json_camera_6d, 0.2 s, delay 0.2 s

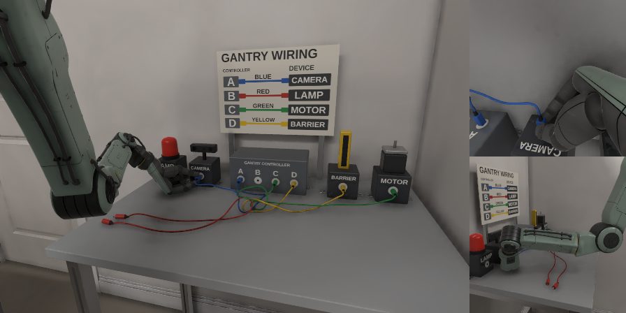R -142 77 992, 90 -7 42, -2 98 20, 0, tips 22 44 148, 21 69 150, 8 54 75, -14 52 67. Base. Camera 398, -3 -96 -29
{"arm": {"position": [-0.142, 0.077, 0.992], "rotation": [0.427, 0.190, -0.884, -0.023, 0.980, 0.200], "gripper": 0.000, "thumb": [0.022, 0.044, 0.148], "index": [0.021, 0.069, 0.150], "middle": [0.008, 0.054, 0.075], "ring": [-0.014, 0.052, 0.067]}, "base": [0.000, 0.000, 0.000]}

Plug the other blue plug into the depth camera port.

{"arm": {"position": [-0.141, 0.076, 0.991], "rotation": [0.444, 0.229, -0.866, -0.089, 0.973, 0.212], "gripper": 0.000, "thumb": [0.021, 0.043, 0.148], "index": [0.021, 0.070, 0.150], "middle": [0.008, 0.054, 0.076], "ring": [-0.013, 0.052, 0.068]}, "base": [0.000, 0.000, 0.000]}
